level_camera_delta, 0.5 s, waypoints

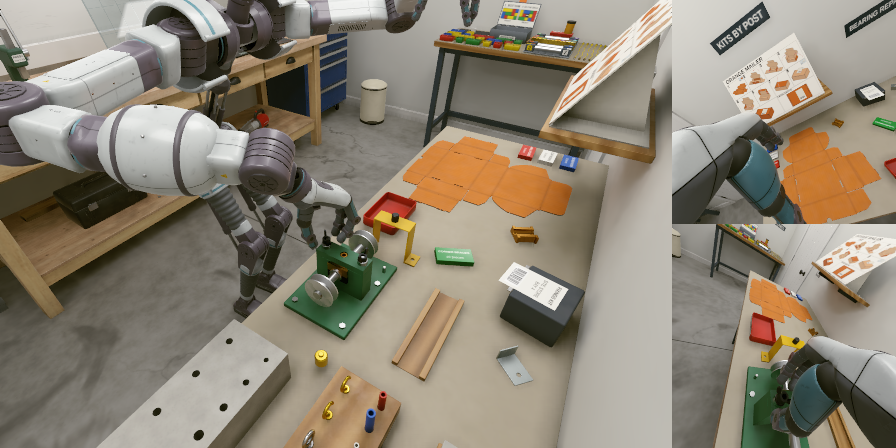R -20 521 607, -1 100 0, 88 1 48, 40, tips 22 28 154, 34 88 155, 9 89 154. L 293 194 1154, 0 100 0, -91 0 42, 119, tips 22 14 152, 30 -130 154, 6 -130 154. Base. Camera 656, 0 63 78, 100 0 0

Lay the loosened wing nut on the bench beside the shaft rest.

R500501501500532498498t500502500i500498500m500499500 L500500500 B500500500
